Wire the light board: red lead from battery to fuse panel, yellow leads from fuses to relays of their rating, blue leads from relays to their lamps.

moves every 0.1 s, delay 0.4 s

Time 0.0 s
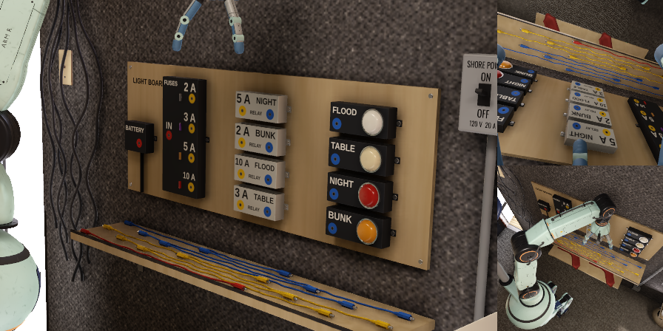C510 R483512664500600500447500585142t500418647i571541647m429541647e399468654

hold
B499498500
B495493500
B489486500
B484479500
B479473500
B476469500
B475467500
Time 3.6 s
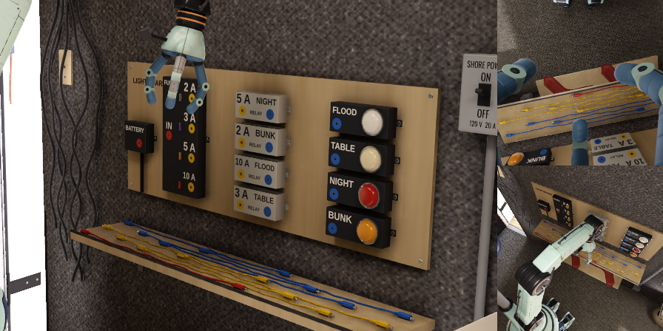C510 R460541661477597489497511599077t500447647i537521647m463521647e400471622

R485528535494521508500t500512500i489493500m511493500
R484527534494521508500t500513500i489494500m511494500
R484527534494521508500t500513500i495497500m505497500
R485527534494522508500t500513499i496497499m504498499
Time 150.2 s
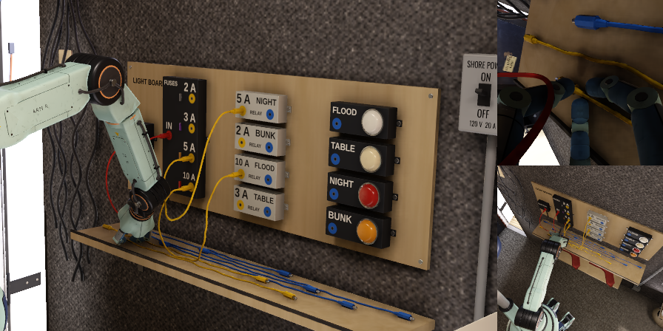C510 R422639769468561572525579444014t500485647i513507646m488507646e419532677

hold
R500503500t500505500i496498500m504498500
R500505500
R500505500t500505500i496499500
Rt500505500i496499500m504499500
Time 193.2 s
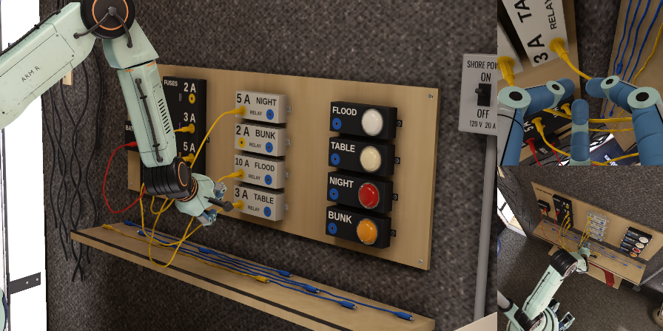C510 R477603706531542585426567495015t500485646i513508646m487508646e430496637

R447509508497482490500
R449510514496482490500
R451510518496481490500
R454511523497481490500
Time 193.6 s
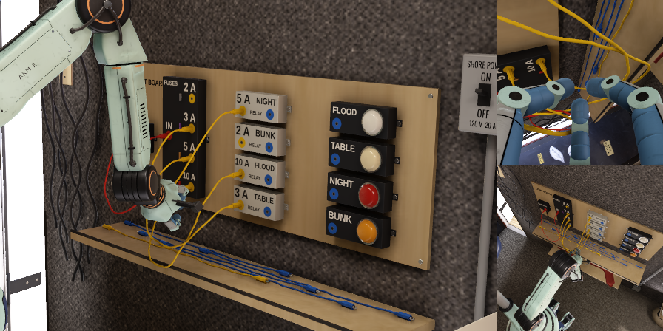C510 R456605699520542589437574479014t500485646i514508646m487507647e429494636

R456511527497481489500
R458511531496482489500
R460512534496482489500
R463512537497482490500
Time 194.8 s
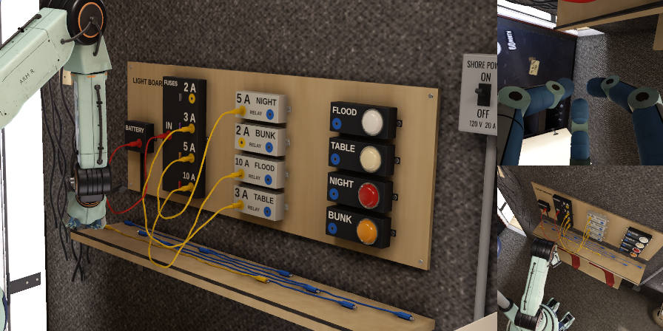C510 R400620734474556578508582444014t500485646i514508646m487507647e411501664

R508512551500499499500
R517512549
R524511546
R531509539
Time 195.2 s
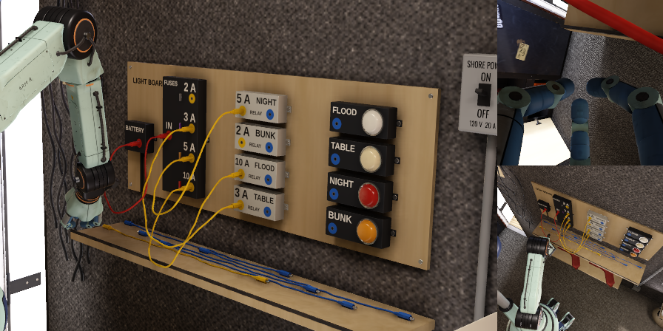C510 R392626756468561572525579444014t500485646i514508647m487507647e405509674

R534506531
R531504522
R526503515
R514502508
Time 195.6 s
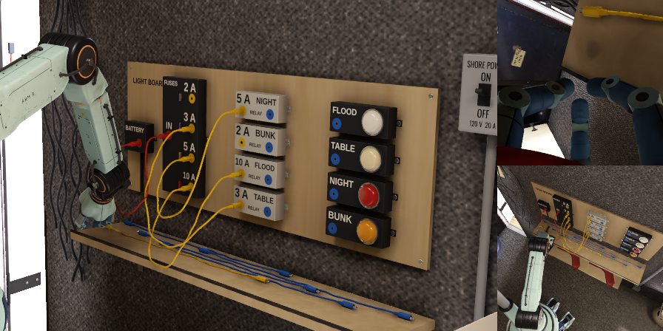C510 R398631777467562571526578444014t500485646i514508647m487507647e405523682

hold
hold
R501500500
R501500500
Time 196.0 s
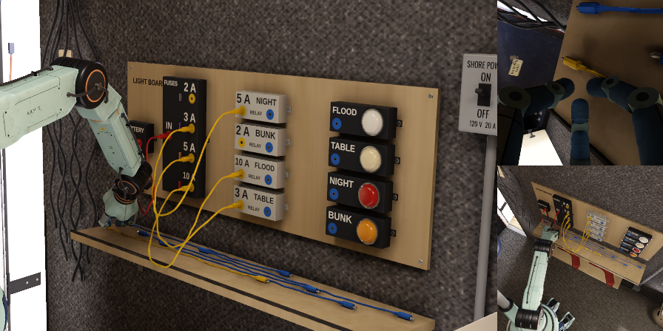C510 R410633788467562571526579444014t500485646i514508647m487507647e409535684

hold
hold
R495503510
R491507520
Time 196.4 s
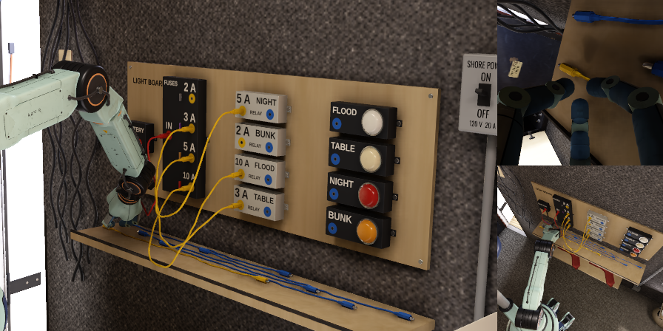C510 R411633789468562572526579444014t500485646i514508646m487507647e410536684

R492510518
R495510511
R498508505
R499507502
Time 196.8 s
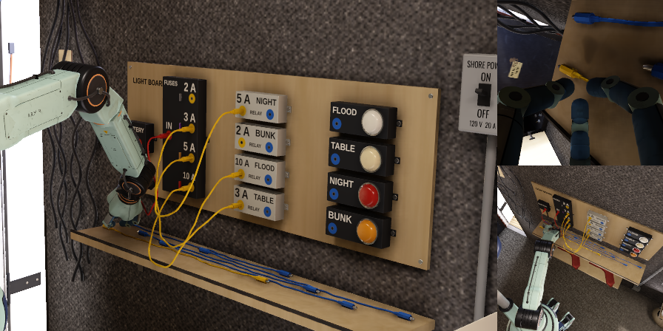C510 R411633790468562572526579444014t500485646i514508647m487507647e409537685

R500504501
hold
hold
hold
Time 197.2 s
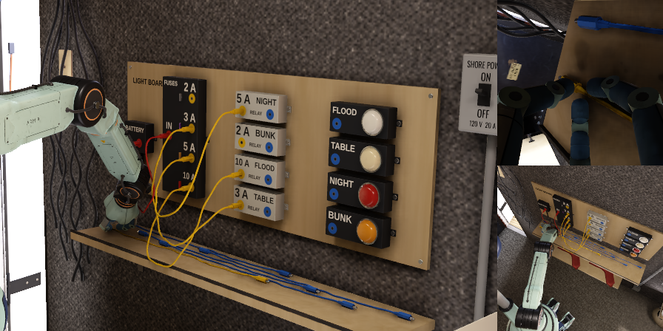C510 R408638796468562572526579444014t500485646i514508647m487507647e407545687

R500503500t500504500i496497500m505497500
R500505500
R500505500t500504500i496498500
R500503500t500504500i495499500m505498500
Rt500504500m505499500
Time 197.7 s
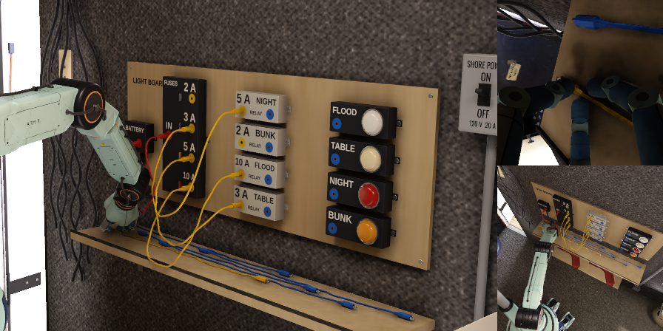C510 R408639796468562572526579444014t500485646i514508647m487507647e407546687

Rt500504500i495500500m506499500
Rt500505500i494499500m507499499
R499501500t500506500m507498499
R499496501t500507499i493499499m507498498
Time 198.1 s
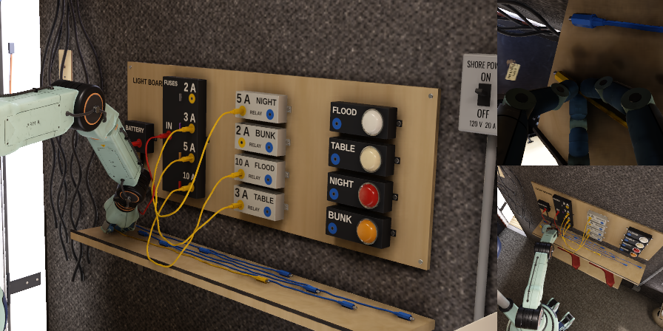C510 R408640796468562572526579444004t500489646i510503646m491503647e407547688

R500489500t500508499i492498499m507498498
R502480496t500507497i491497496m510496495
R503475492t500510495i487493493m514493492
R503483494t500510494i487492492m515492491
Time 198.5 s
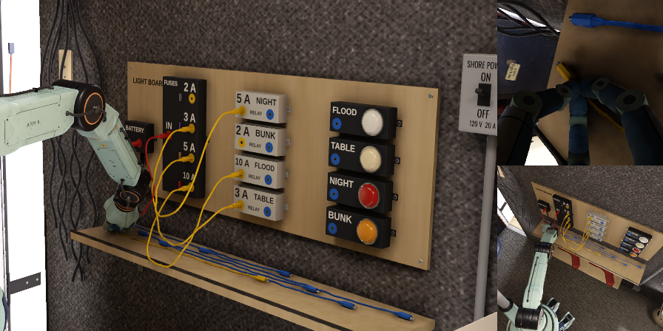C510 R408640796468562572526579444000t500492648i509502648m493502649e407546687

R501494498t500510495m515492492
hold
Ri487493493
hold
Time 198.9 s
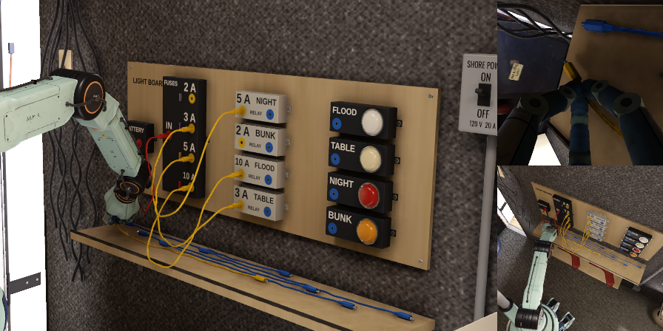C510 R409632794468562572526579444000t500494649i507504649m493504650e407539686

hold
hold
hold
hold
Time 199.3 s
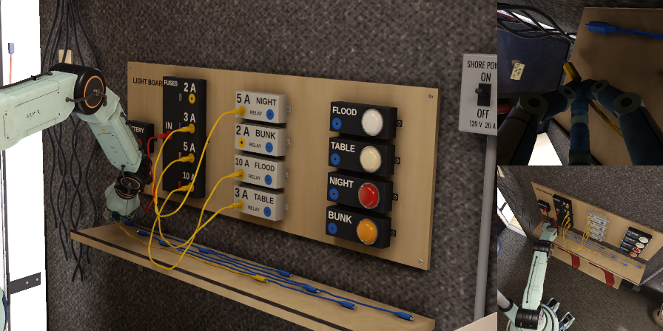C510 R409631794468562572526579444000t500494648i507504649m493503650e407537686

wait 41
R485497490495503500500t500514493i482490489m519489488
R471492478491505499500t500526482i467481472m534481471
R465485469488508496500t500538468i456475449m546474447
R468481462487511493500t500542460i453473436m548472434
R475476458487513490500
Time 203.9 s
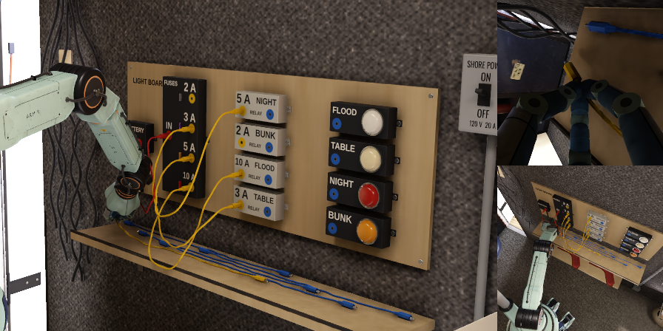C510 R409631794468562572526579444000t500494648i507504649m493503650e407538686

R482474459489514489500t500540462
R490479470493511491500
R495488480496507494500
R499494484497505495500
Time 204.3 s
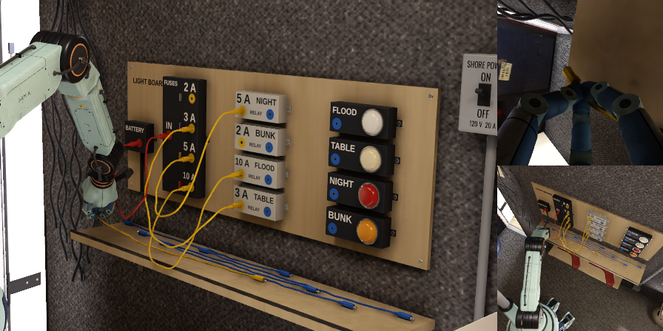C510 R397626782480573565522568430000t500497647i505504648m495504649e398518682

R499493487498504496500t500538465i455473441m546472438
R499492490500504496500t500534471i458474451m543473449
R499491490500504496500t500530477i462477461m539476459
R499492489499504496500t500525483i467480471m534479469
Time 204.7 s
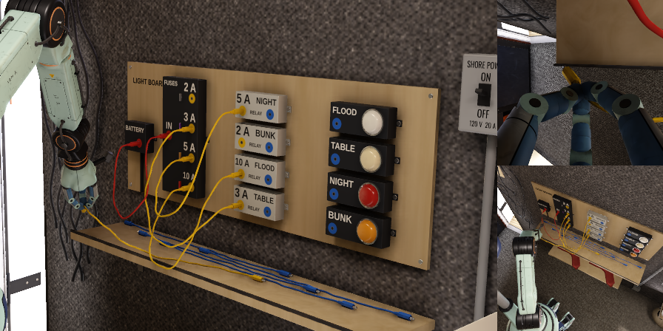C510 R393617769499581558518558420000t500497647i505504648m495504649e390502675

R500490488499505495500t500522486i471482475m531481474
R502481480500509491500
R505468470501514487500t500525483i468480472m533479470
R510461466502517485500t500529479i464478465m537477463
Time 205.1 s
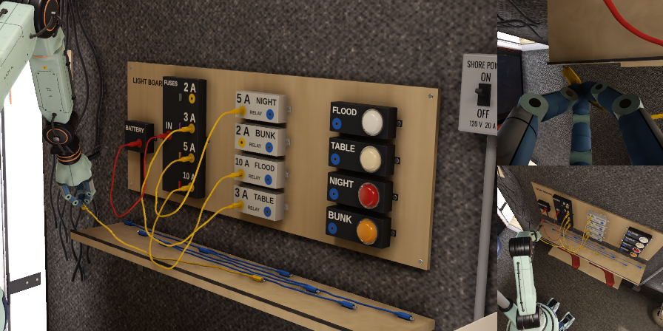C510 R393614764508582557516555418000t500497647i505504649m495504649e387497672

R514460468503516486500t500532475i461476458m541475456
R518459472504515488500t500535471i458474451m544474449
R522458475505513490500t500538466i456473444m546472441
R525458478506510493500t500541462i454472437m547471434
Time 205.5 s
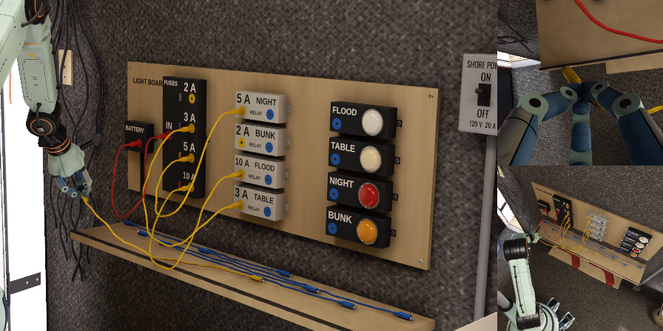C510 R395605755525580555512554417000t500496647i506504649m495504649e383489665

R528458481507508497500t500540462
R531458484507508499500
R533458488507508499500t500539464i455473439m547472437
R534460493508508498500t500536469i457474447m545473445
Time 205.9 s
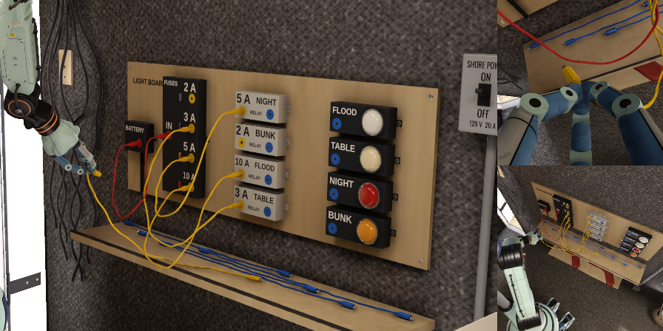C510 R403587743550570552504558419000t500497647i505504649m495504649e380479653

R536461497509508497500t500531475i460476457m541475455
R539464502508508497500t500526481i465478467m536477465
R541467507508508497500t500522486i471481475m531480474
R539473513508508498500t500524484i468480472m533479470
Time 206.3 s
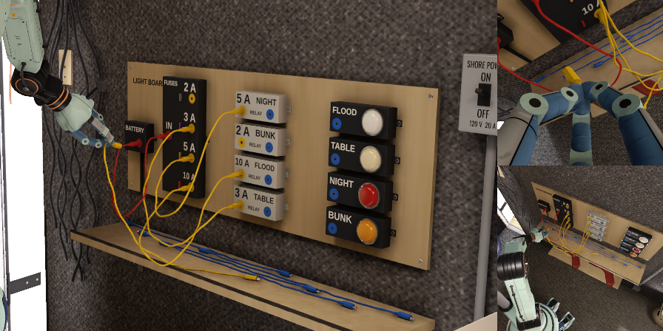C510 R416569736557563553496567425000t500497646i505505649m495505649e382472638

R535480517507507498500t500528480i464478465m537477463
R529487518505505498500t500532475i461476458m541475456
R523493516503504498500t500535471i458474451m543473449
R513497510i458474450m544473448
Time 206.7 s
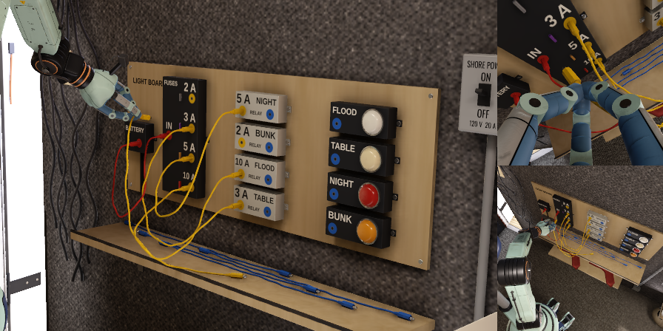C510 R433553736566554553490576435000t500497647i506505649m495505649e385470633

Rt500530477i462477461m540476459
Rt500525482i467480470m534479468
Rt500522486i470482475m531481474
hold
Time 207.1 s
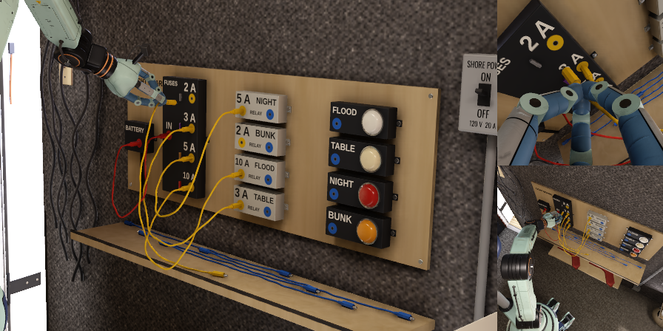C510 R446546744571549551487580442000t500497647i505504649m495504649e387473638

hold
hold
hold
hold
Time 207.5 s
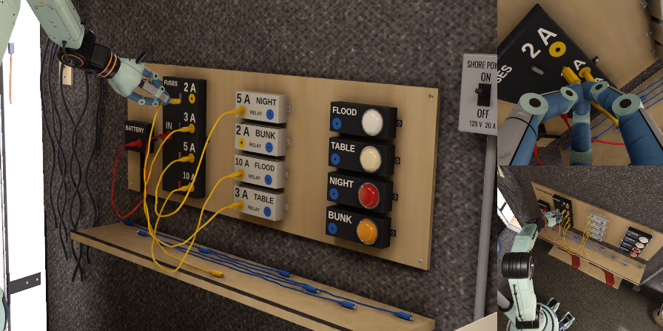C510 R447546745571548551487581442000t500497647i506505649m495505649e388473639

hold
hold
hold
hold
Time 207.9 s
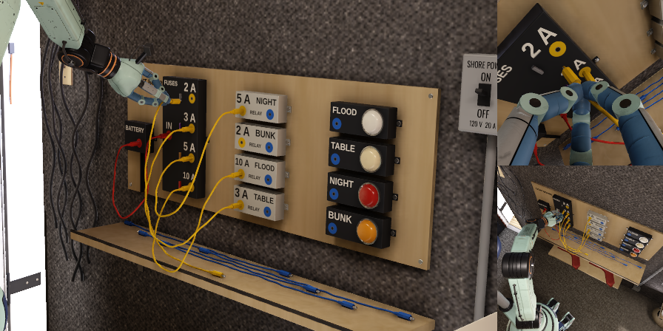C510 R447546745571548551487581442000t500497647i506505649m495505650e388473639

hold
hold
hold
hold
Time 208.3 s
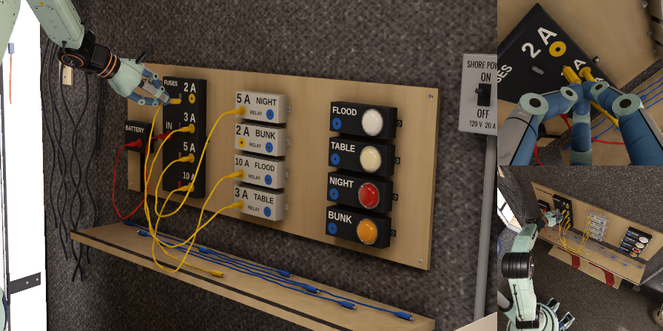C510 R447546745571548551487581442000t500497647i506505649m495505650e388473639

hold
hold
R505498506502506498500
R510497512503511497500
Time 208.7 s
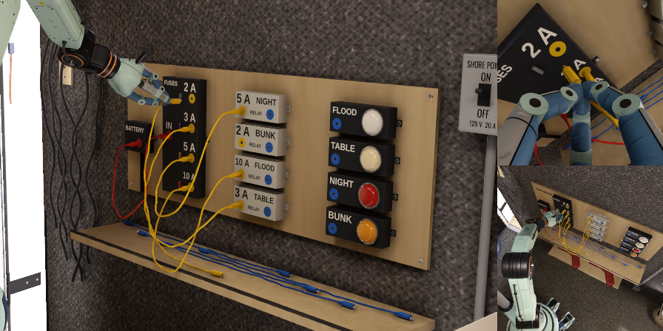C510 R447546745571548551487581442000t500497647i506505649m495505650e388473639

R510499512502508498500
R507500507m531480473
R505499503
R503499502
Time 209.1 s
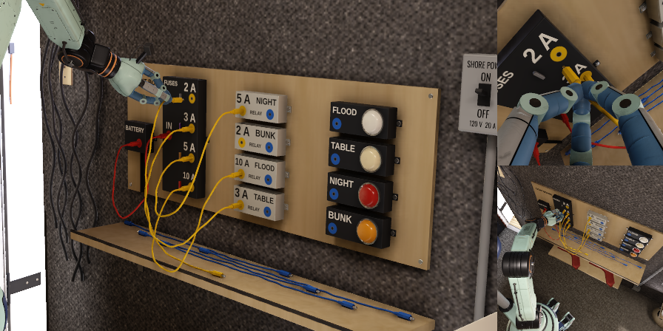C510 R448545746575546548485582445000t500497647i506505649m495505650e388474641

R502500503
R502500502
R502500501
R502500501t500524483i468480471m533479470
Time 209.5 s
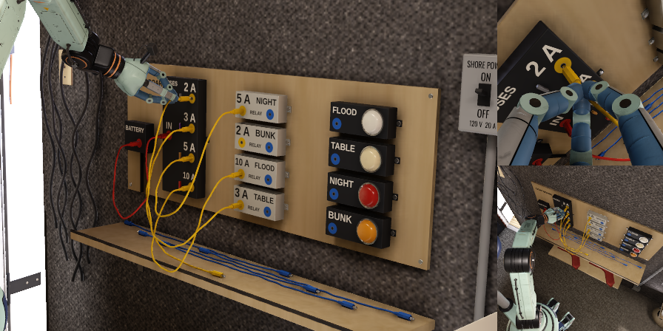C510 R451545749578545545483583446000t500497647i506505649m495505650e389477646

Rt500528479i464478464m537477463
Rt500532475i460476457m541475456
Rt500534472i457474451m543473449
Rt500537467i455473443m545471441
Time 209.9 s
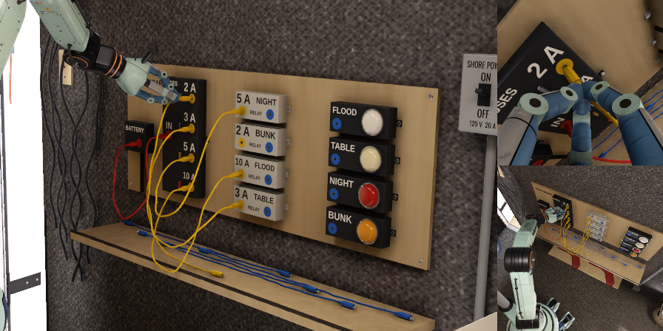C510 R452545750578545545483583446000t500497647i506505649m495505649e389477647

R502500502t500539463i454472436m547471434
R504500504
R507500506
R508500507t500537466i455471439m546470437
R509500508t500534471i456472446m545471444
R510501509t500531475i459473453m542472451
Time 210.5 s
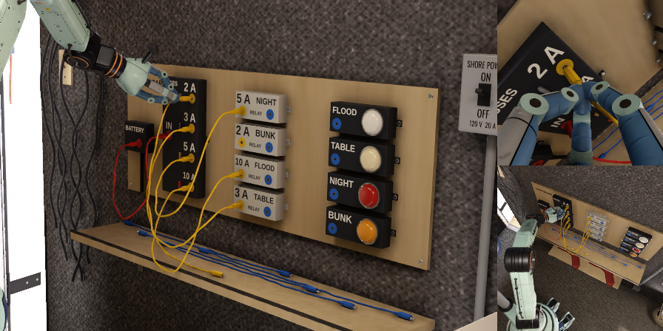C510 R452545750578545545483583446000t500498646i505505649m495505649e389477647

R510502508t500530475i459474454m542473452
R508500507t500527479i462475460m539474458
R508500506t500524483i465476466m536475465
R504501502500500499500t500521486i469478472m532477471
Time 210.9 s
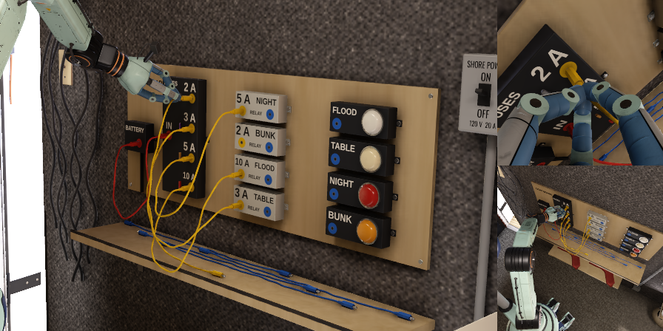C510 R453544751578545545483583446000t500499645i505506649m495506649e390478648

R501501499t500517490i473481478m528480477
R499501498t500514492i478484483m523483482
R498501497t500511494i483487488m519486487
Rt500512493i481487487m520486486
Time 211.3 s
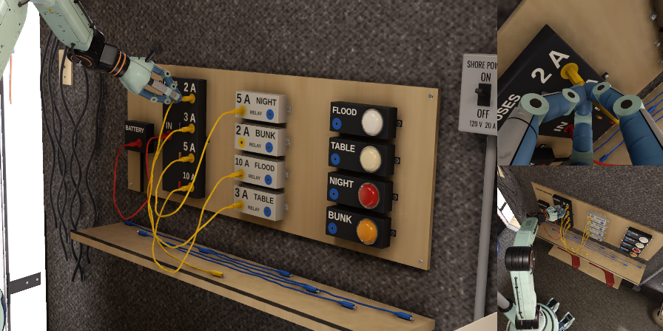C510 R454544752577545544483582446000t500499645i505507649m495507650e390479649

R499500499t500514493i480486486m521486485
Rt500515492i479486485m522485484
Rt500516491i478485484m523484483
Rt500516490i477485483m524484482
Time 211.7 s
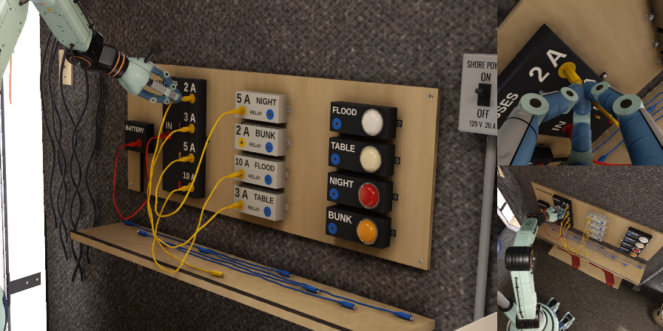C510 R453545751578545544483583446000t500497647i506506649m495505650e389478648

Rt500517489i476484481m525483480
Rt500518489i475483480m526483479
Ri474483479m527482478
Rt500519488i473482478m528482477
Rt500520487i472482477m529481476
Rt500521487i471481476m530481475
Rt500521486i471481475m531480474
Rt500522485i470480473m532480472
Rt500523484i469480472m533479471
Ri468479471m533479470
Rt500524484i467479470m534478469
Rt500525483i467478469m535478468
Rt500525482i466478468m536477466
Rt500526481i465478466m536477465
Ri464477465m537476464
Rt500527480i464477464m538476462
Rt500528479i463476462m538476461
Rm539475460
Rt500529478i462476460m540475458
Rt500530477i461475459m540475457
Ri461475458m541474456
hold
Rt500521484i469480470m532479469
R499500500t500502495i489491489m511491488
R499499499t500489500i505501497m494501496
R496499497t500488501i508503498m492503497
R488496491i508504499m492504499
R481494484
R478494473i502501500m498501501
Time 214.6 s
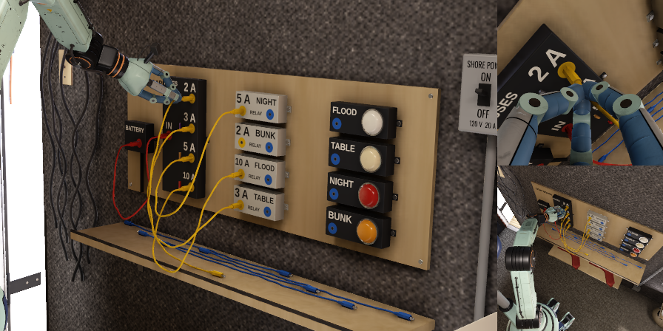C510 R453545751578544544483583446000t500497646i506505649m495505649e389478648

R478496463
R481501454m501500500
R486507450m501500500
R492515450
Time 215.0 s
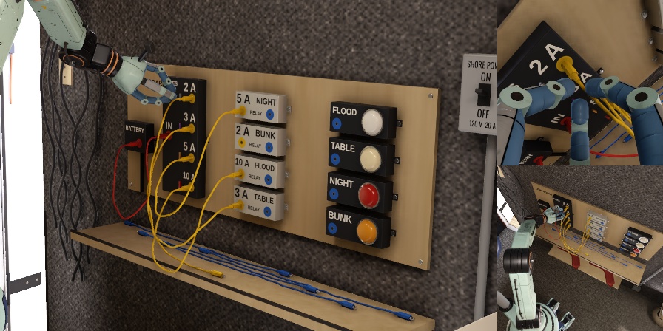C510 R449544747578544544484583446014t500485647i513508646m487507646e388476644

R498522450
R505528454i499500500
R510533459
R515537465
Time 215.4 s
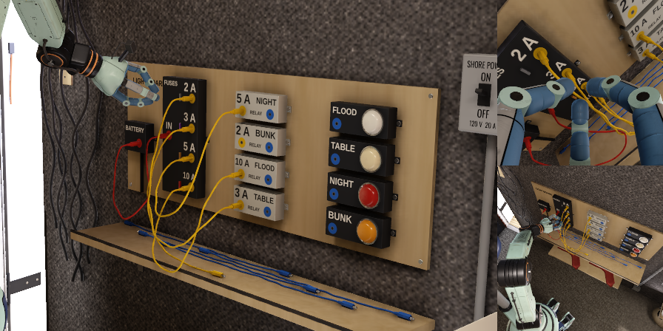C510 R441544729578544545484583446015t500485647i514508646m486508647e384469629

R518540469500502501500
R521542474502506502500
R523544479503511503500
R525544485504516503500
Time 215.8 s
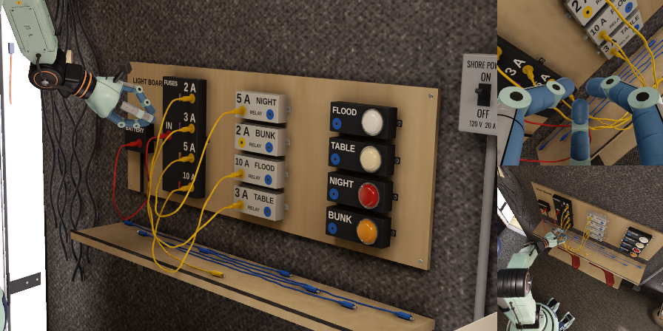C510 R443556709578544545484583446015t500485647i513508646m487508647e384467621

R527545488505519503500
R529545492506521504500
R530545495507522505500
R530543498507523505500
